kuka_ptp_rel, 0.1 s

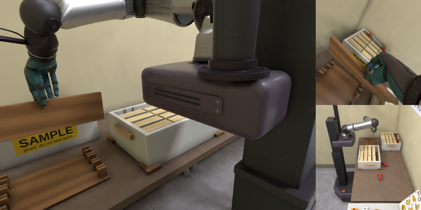R joints 4 76 82 113 64 -85 -74, 412 336 1013, 0 0 -100, 99 12 0, 6, tips 16 35 124, 20 58 125, 4 55 125, -12 52 122, -28 53 109. Torso joints 796. Base. Camera -186 383 1145, 75 -59 -31, -63 -78 -5

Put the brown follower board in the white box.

PTP_REL {A1 5.29, A2 -0.29, A3 1.06, A4 3.34, A5 -0.19, A6 1.04, A7 -1.75}
GRIP(0.0)
